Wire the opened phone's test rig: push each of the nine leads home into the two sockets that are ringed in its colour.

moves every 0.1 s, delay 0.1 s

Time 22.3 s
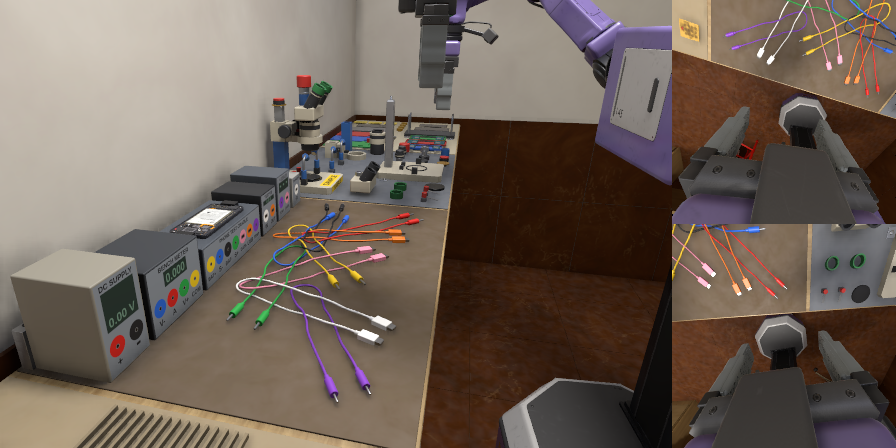C521 R557535519500600500515500599094e621466572 L531515422500600500515500599094e606463384

hold
R500503500 L500503500
R500510500e500509500 L500510500e500509500
R500519500e500518500 L500519500e500518500
R500527500e500526500 L500527500e500526500
R500530500e500529500 L500530500e500529499
R500528500e500529500 L500528500e500529500
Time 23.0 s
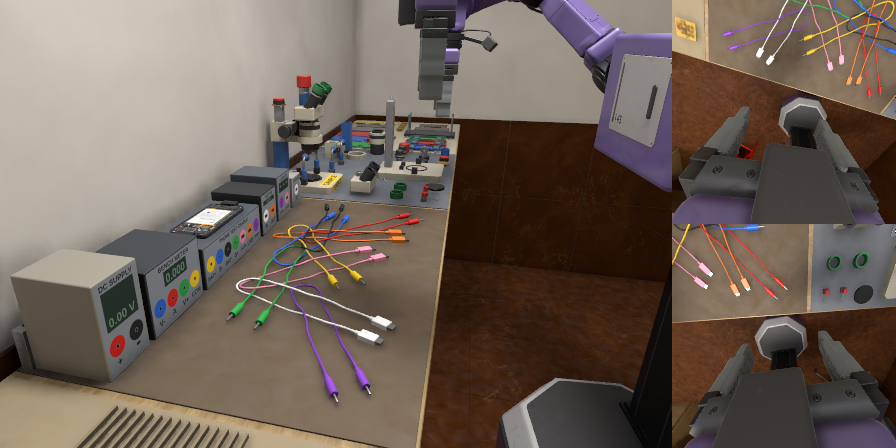C521 R557541519500600500515500599094e620473572 L531521422500600500515500599094e606470384

R500521500e501524500 L500520500e500524501
hold
hold
hold
L501501500
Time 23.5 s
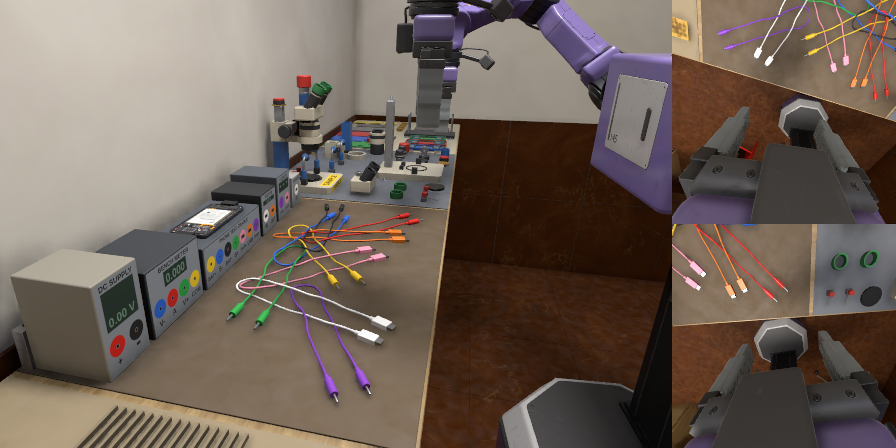C521 R557548519500600500515500599094e621479572 L531527422500600500515500599094e606476384

hold
hold
L500500500
B504500493
B512500479
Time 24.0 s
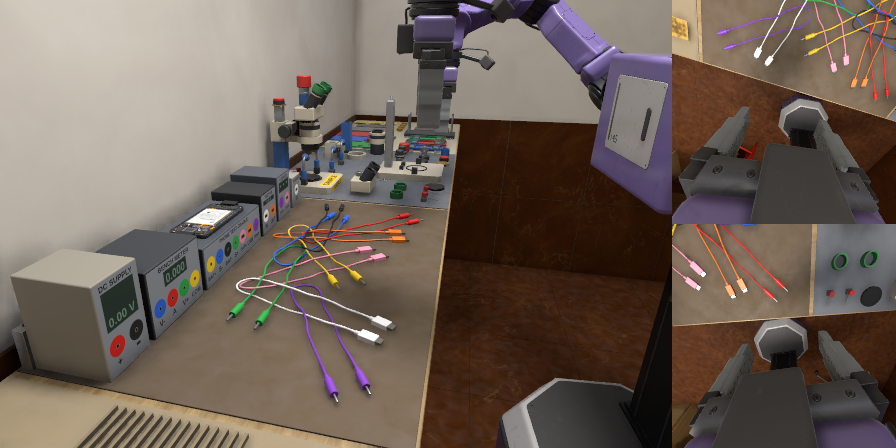C521 R557548519500600500515500599094e620479572 L531527423500600500515500599094e605476384

R500500501 L499500502 B523499460
R498502503 B531498445
R497502504 L496502505 B538498435
R499501504 B542497430
B543497427
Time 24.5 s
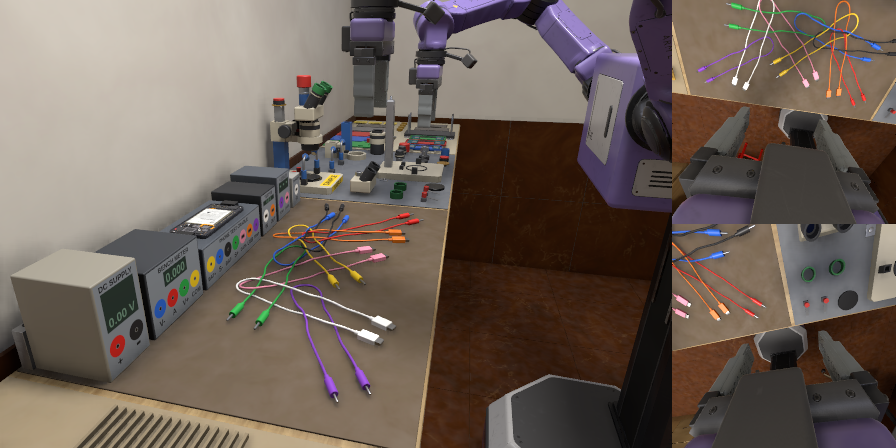C521 R552548544500600500533500594094e625479584 L508527454500600500533500594094e574476402

B541497427
B537498436
B532498446
B524499460
R501499497 B514499476
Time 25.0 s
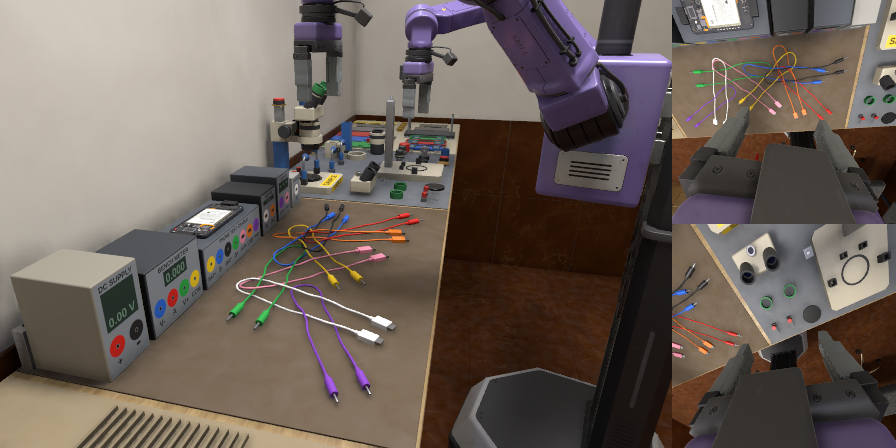C521 R552548573500600500553500585094e632479596 L490527495500600500553500585094e543476430

L502499497
R501498496 L502498495
hold
hold
hold
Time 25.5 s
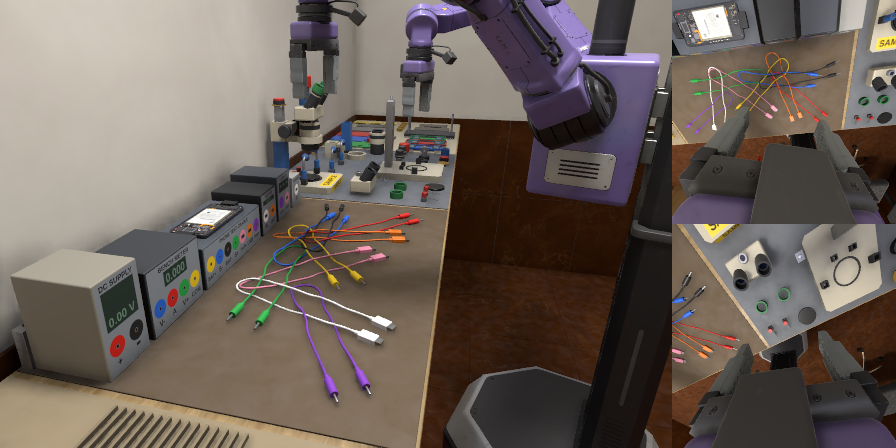C521 R553547574500600500554500584094e632479597 L489527496500600500554500584094e542476431

hold
hold
hold
hold
hold
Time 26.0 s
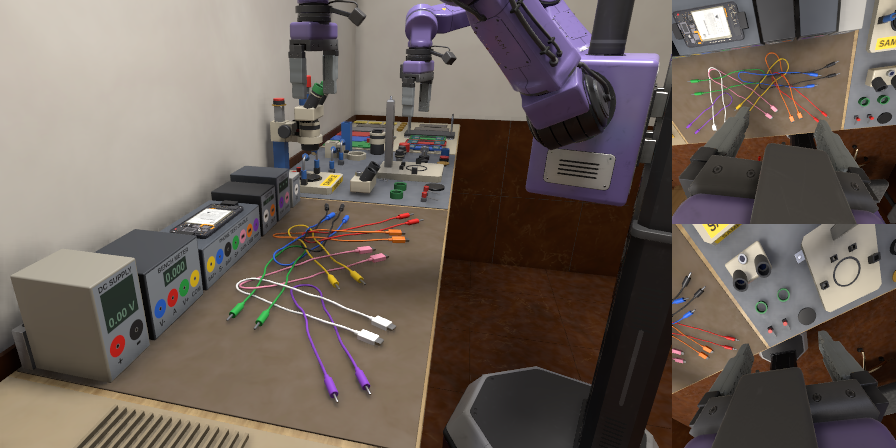C521 R552548574500600500554500584094e632479597 L489527496500600500554500584094e541476431

L498505500500499500460
L496512498501497501460
L490529494501492502460
L483546491502488504460
L477563488503484506500e488517487
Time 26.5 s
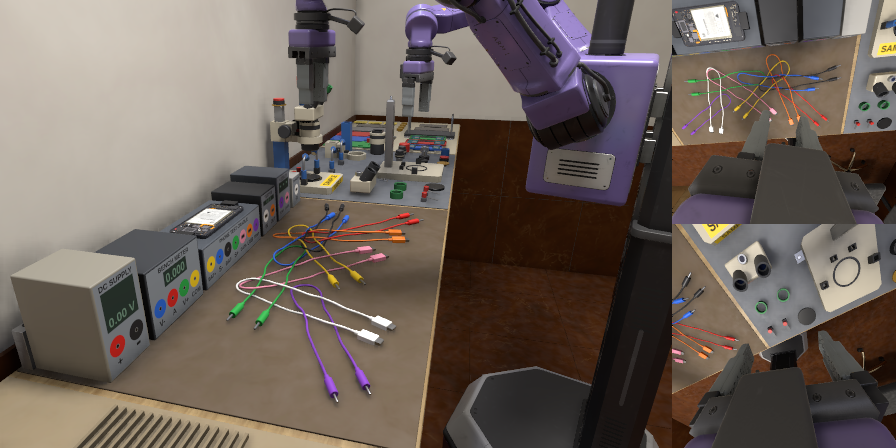C521 R553548574500600500554500584094e632479597 L487534495498600501548500587014e540477430

L473574487503481507500e485521487
L472582485503480508500e483524490
L472587485503480508500e481525497
L473592486502481508500e480526504
L475592488502482507500e479526510
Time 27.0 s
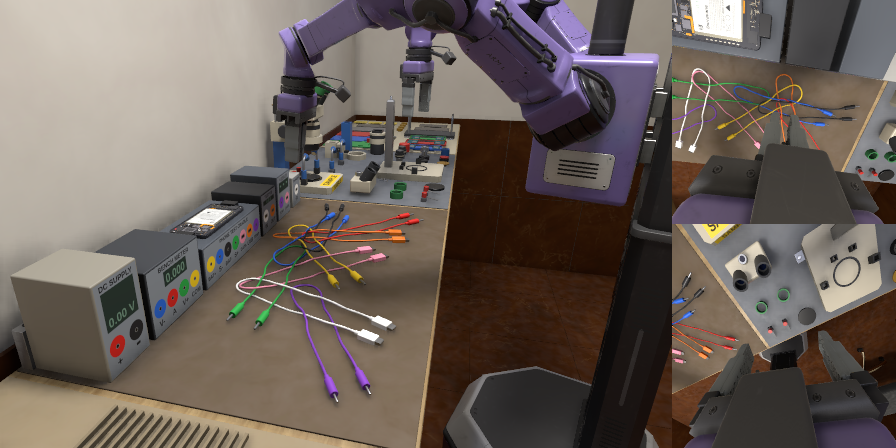C521 R552548574500600500554500584094e632479597 L476565490488599503524500597014e534486427

L481576490501486506500e482523512
L488554493501491504500
L494529496
hold
hold
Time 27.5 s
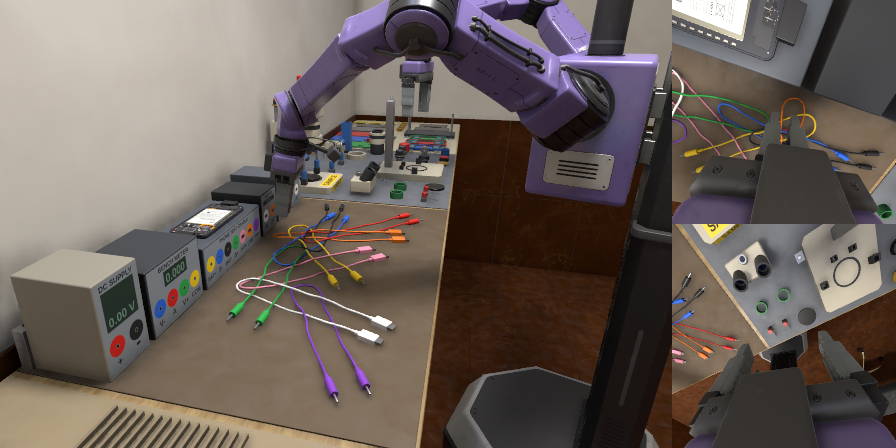C521 R552548574500600500554500584094e632479597 L471587487483599502511500599014e529493431

hold
hold
L502500500
L504500500500501500500
L505505500500502500500
L504512500
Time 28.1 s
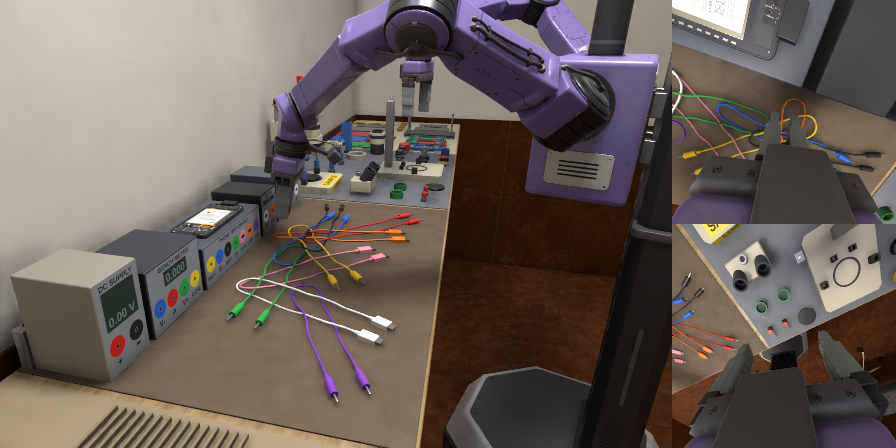C521 R552548574500600500554500584094e632479597 L471587487483599502512500599014e529493430

L500527500
L496538500500501500500
L494538501
L495530501
L497517500
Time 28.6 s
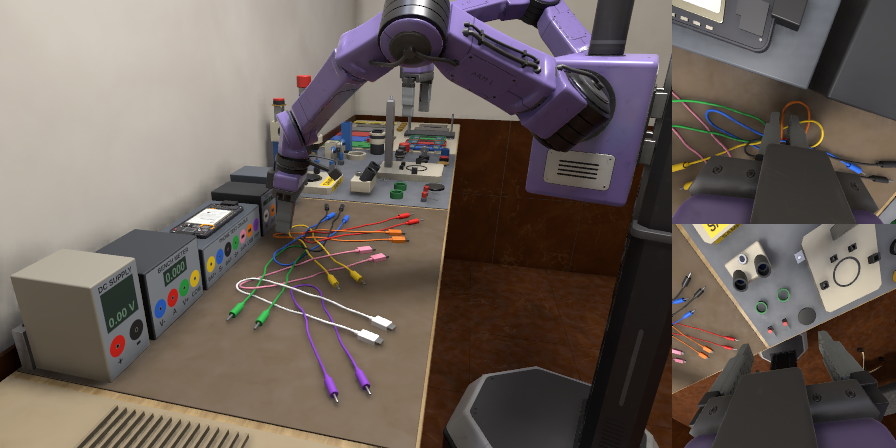C521 R552548574500600500554500584094e632479597 L471598488483599502513500599014e525498434

hold
L500502500
hold
hold
L500500500500500500486
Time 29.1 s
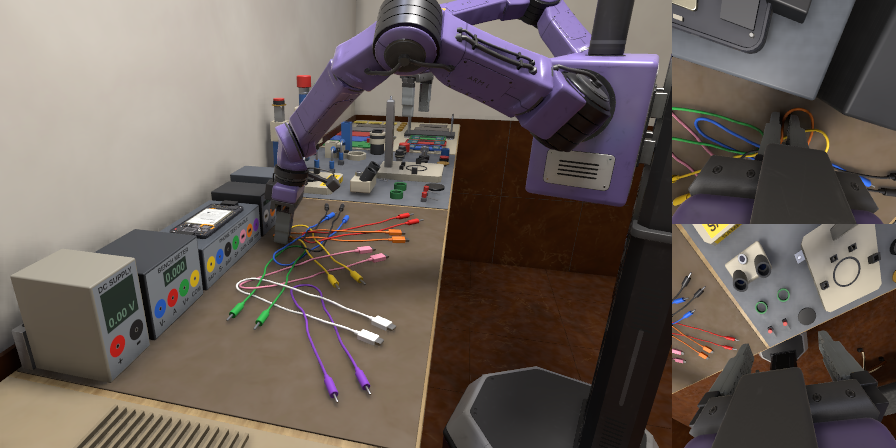C521 R552548574500600500554500584094e632479597 L470601488483599502514500599014e525498435

Le499502497
hold
hold
hold
hold
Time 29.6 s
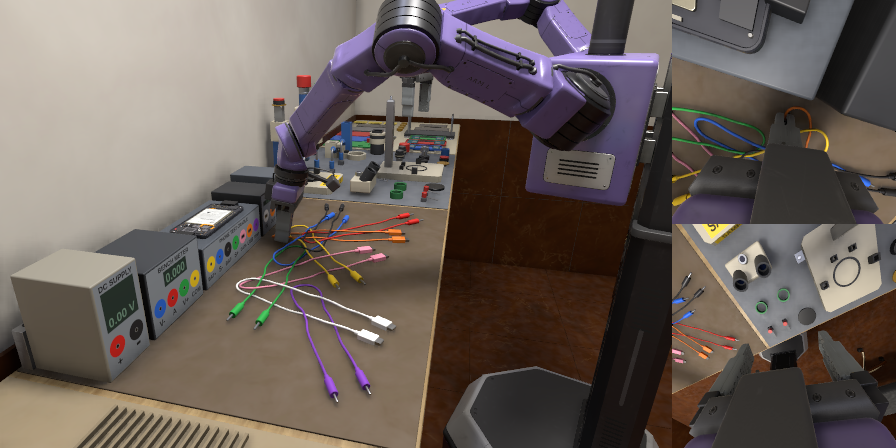C521 R552548574500600500554500584094e632479597 L470601488483599502514500599002e525499434

L500498500
L500493500
L500483500
L500471499500500499500
L500458499
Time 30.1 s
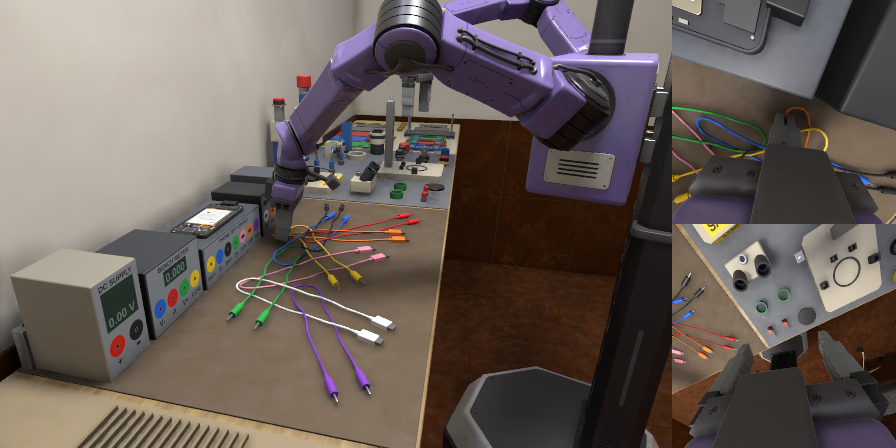C521 R552548574500600500554500584094e632479597 L470599488483599502514500599002e526497433

L501449499500500498500e512483487
L501443500e513482487
L501441500499500498500e513483489
L501440499499500498500
L501440499499500497500
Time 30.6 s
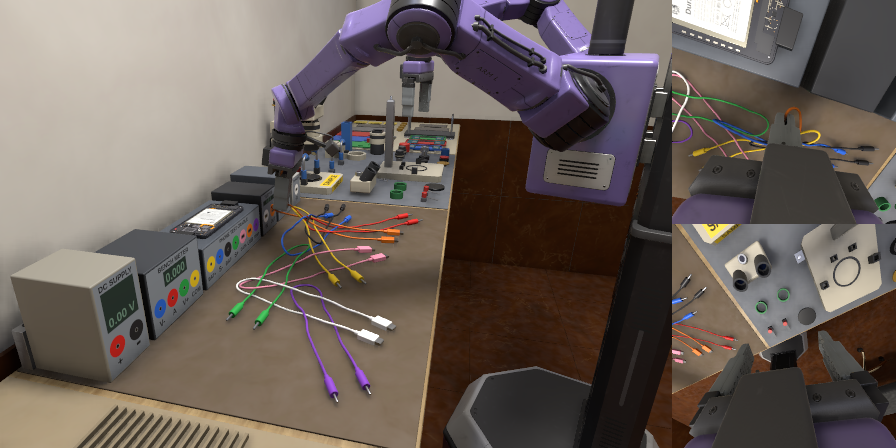C521 R552548574500600500554500584094e632479597 L470578487485599502514500599002e531490428

L501440500
L501439500e512484498
L501440500500500498500
L501439499500500498500
L501440499500500498500
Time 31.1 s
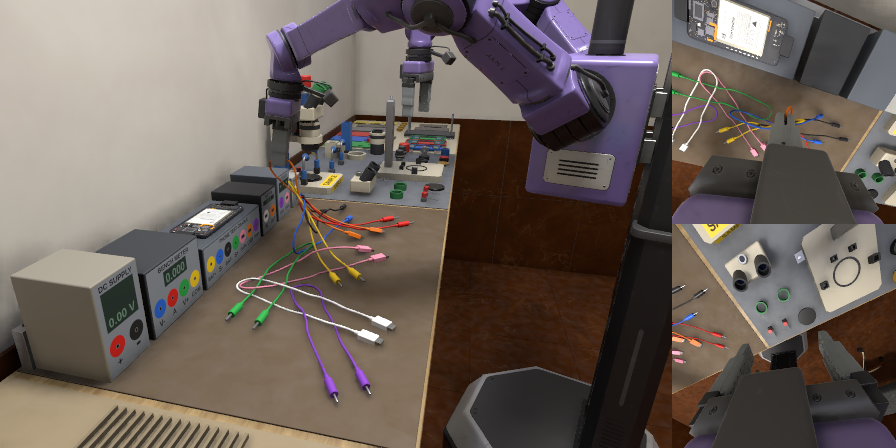C521 R552548574500600500554500584094e632479597 L471555487488599502514500599002e536483427

L501440499499500498500
L501440500499500498500e508487510
L501440500499500498500
L501441500500500498500
L500442499500500498500
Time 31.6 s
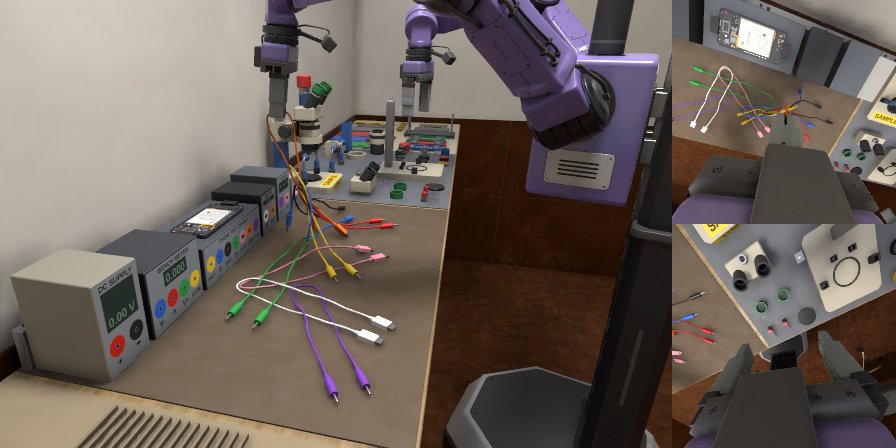C521 R552548574500600500554500584094e632479597 L471531487490600501514500599002e539478431

L501446499500500498500
L501453499
L501467500
L500479500499500499500
L500490500
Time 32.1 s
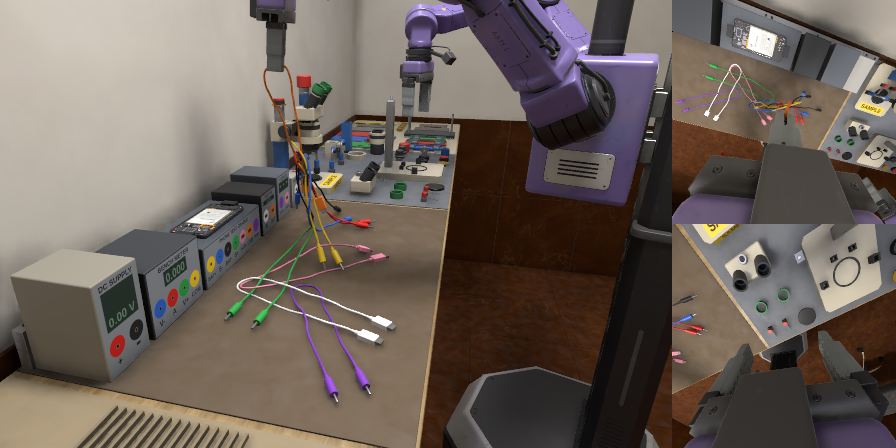C521 R552548574500600500554500584094e632479597 L471512486492600501514500599002e542474437

hold
hold
hold
hold
hold
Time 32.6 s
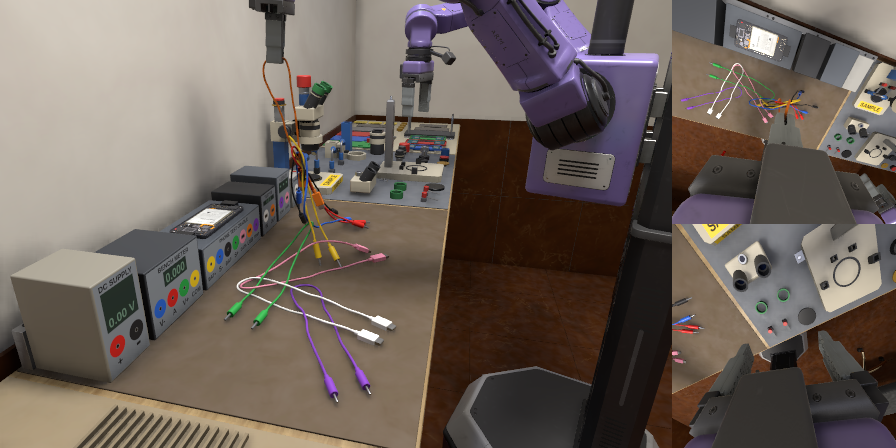C521 R552548574500600500554500584094e632479597 L471511486493600501514500599002e542474438

hold
hold
hold
L500499500500503500500
L500499500500508500500
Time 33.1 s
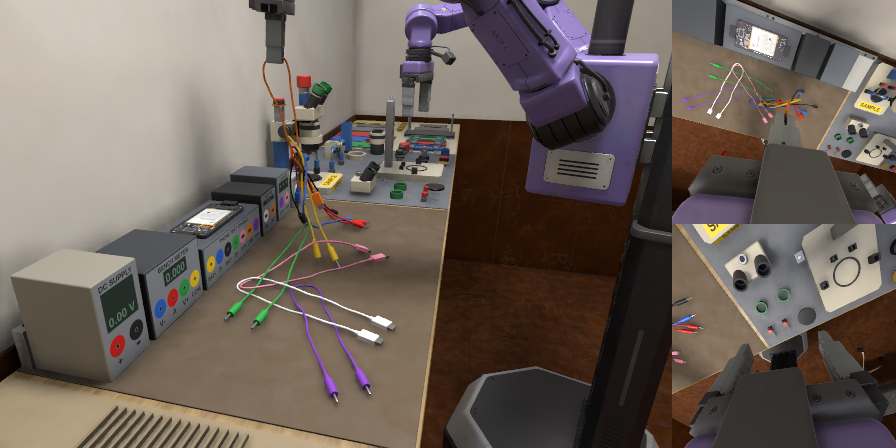C521 R552548574500600500554500584094e632479597 L471511486493600501514500599002e542474438

L500499501500520499500e493507495
L500499501500534498500
L499498501499550497500
L499498502499561497500
L499498502498568497500
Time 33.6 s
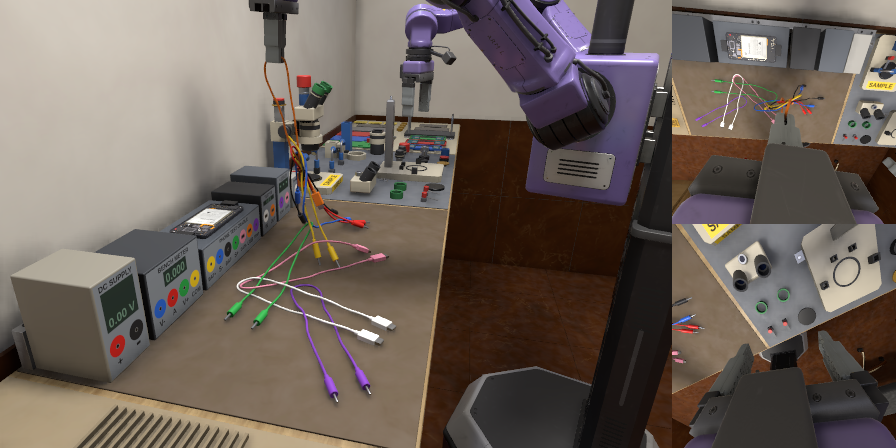C521 R552548574500600500554500584094e632479597 L471510487496600502550500586002e538478437

L499497503498569498500e485517506
L499497502497565499500
L499498502497556499500
L499499501498541500500
L500499501499526500500
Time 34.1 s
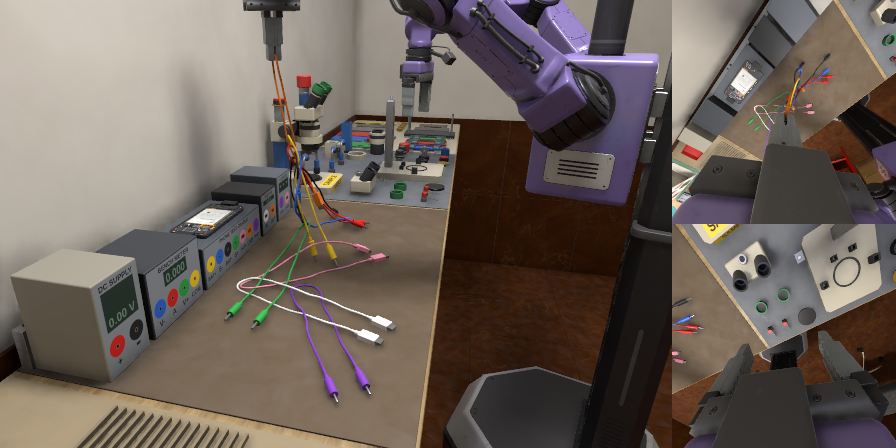C521 R552548574500600500554500584094e632479597 L470510488500600501599500517002e533483440

L500499500
hold
hold
hold
hold
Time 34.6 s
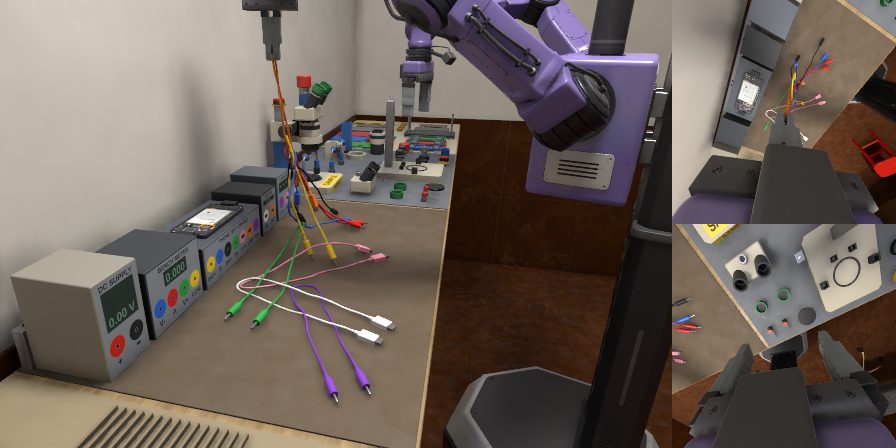C521 R552548574500600500554500584094e632479597 L470510488500600501600500501002e533484440

hold
L504518502
L509528503
L512501504
L513467504e508488511
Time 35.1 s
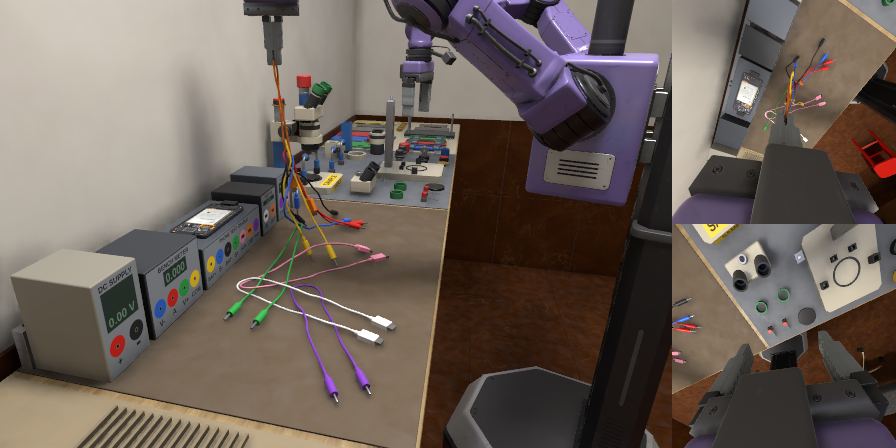C521 R552548574500600500554500584094e632479597 L472515488500600500600500501002e533485436

L510483503500500500500e504494503
L508519503e496508487
L503512501e497504492
L499479499e503493512
L498488499
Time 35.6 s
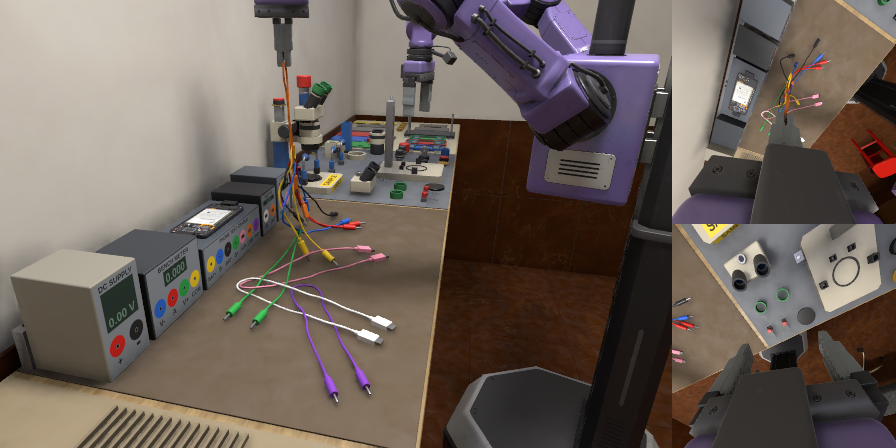C521 R552548574500600500554500584094e632479597 L474513489500600500600500501002e534483436

L502520501
L503511501
L499476499
L498470499
L502494501e500500502
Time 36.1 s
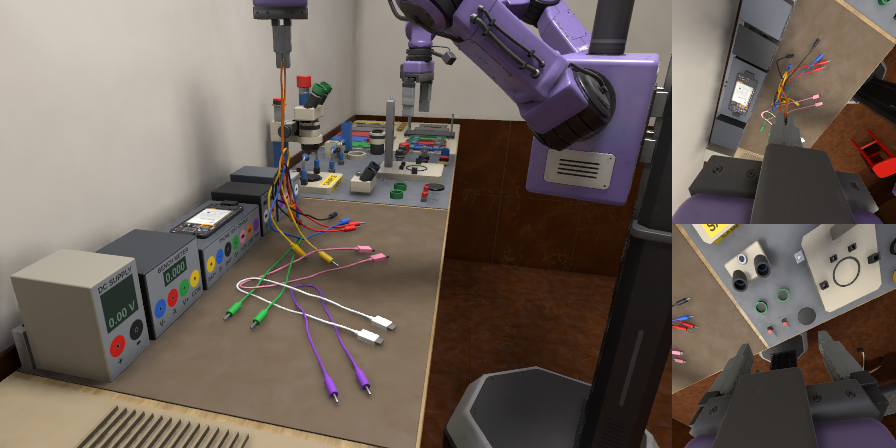C521 R552548574500600500554500584094e632479597 L474509489501600500600499501002e535481439

L503514502
hold
hold
L500502500
hold
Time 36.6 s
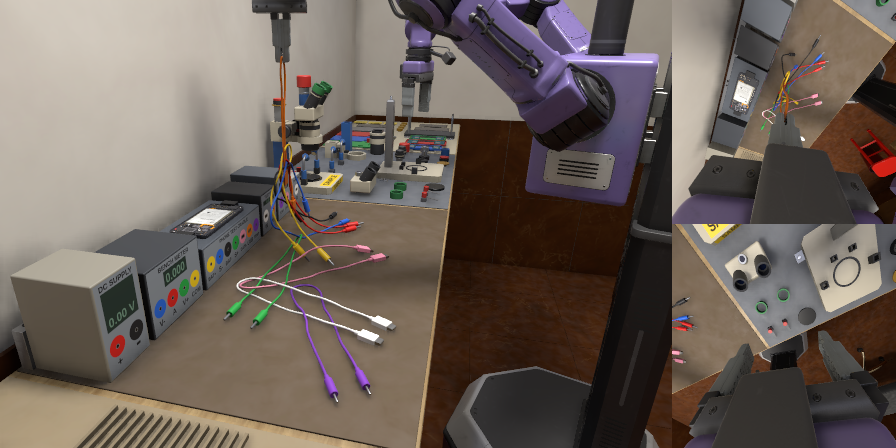C521 R552548574500600500554500584094e632479597 L474511489500600500600500501002e534483436

hold
L500500500
hold
hold
hold
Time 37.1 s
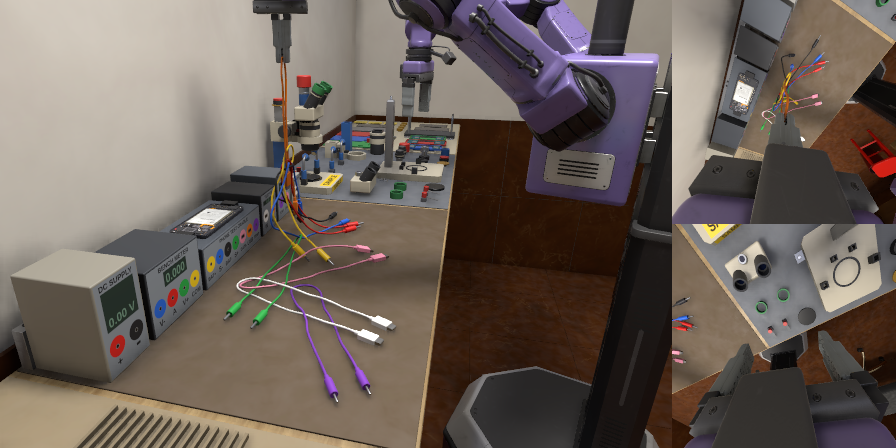C521 R552548574500600500554500584094e632479597 L474511489500600500600500501002e534483436

hold
hold
hold
hold
hold
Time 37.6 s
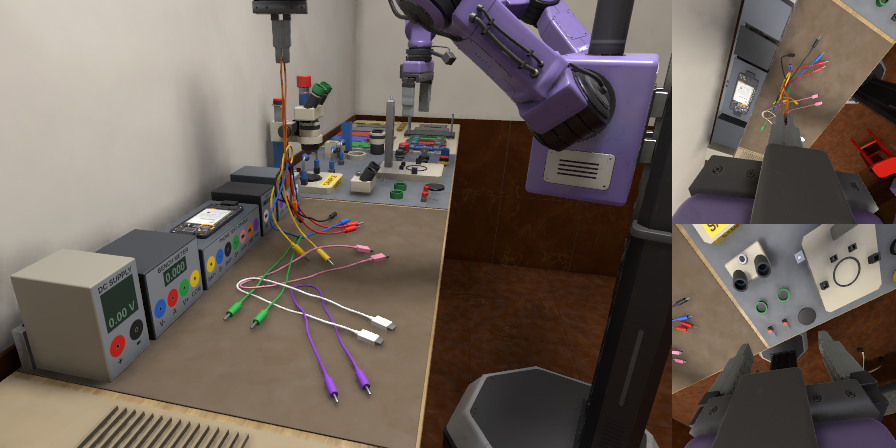C521 R552548574500600500554500584094e632479597 L474511489500600500600500501002e534483436

hold
hold
hold
hold
L506510499
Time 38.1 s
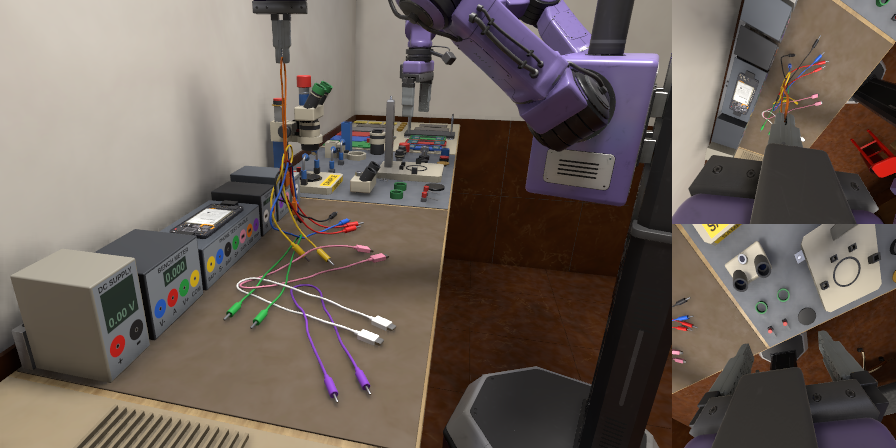C521 R552548574500600500554500584094e632479597 L474511489500600500600500501002e534483436

L511512497
L515476496
L515439495
L512463497e511485508
L509510500e499505487
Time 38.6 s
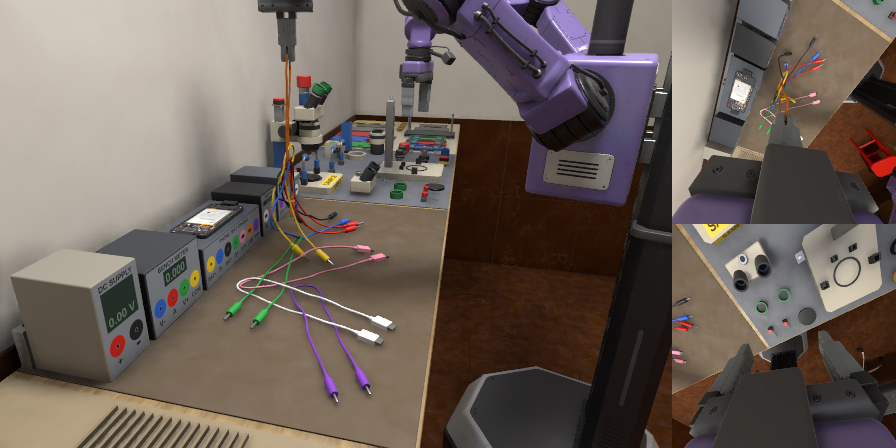C521 R552548574500600500554500584094e632479597 L479501488500600501600500501002e538478437

L504508500e498504491
L498477498e505492514
L498487499e502495507
L503521502e495509487
L503512502
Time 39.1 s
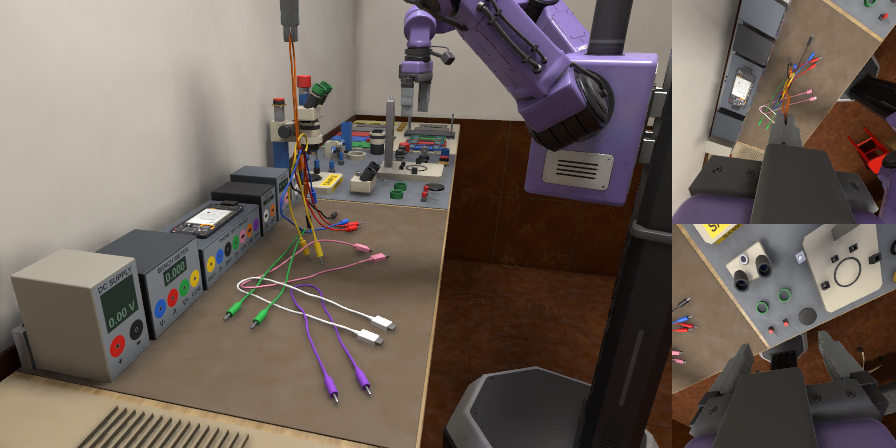C521 R552548574500600500554500584094e632479597 L479501488500600500600500501002e537479435

L499475499
L498469498
L502494501
L504514502
L501516500
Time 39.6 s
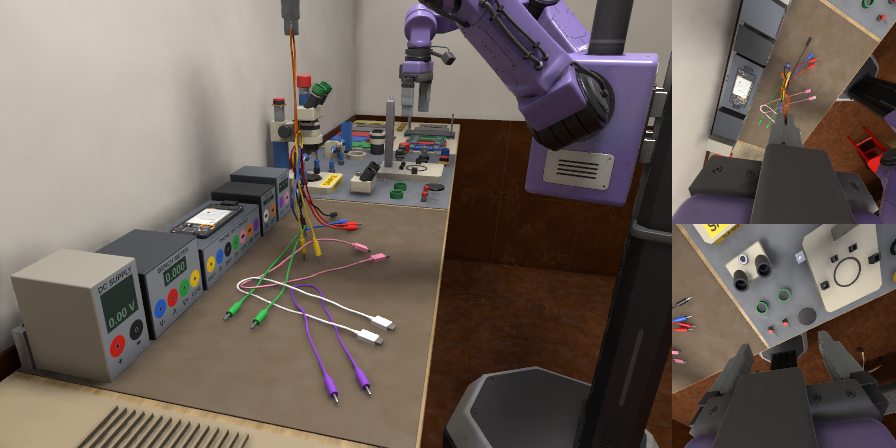C521 R553548575500600500554500584094e632479597 L480500488500600500600500501002e538478436

L498508498
hold
hold
hold
hold
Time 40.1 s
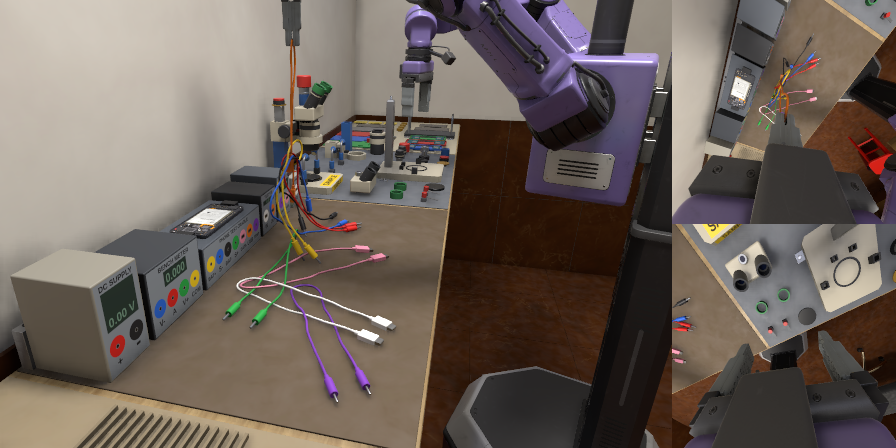C521 R552548574500600500554500584094e632479597 L480503488500600500600500501002e537479435

hold
hold
hold
hold
hold
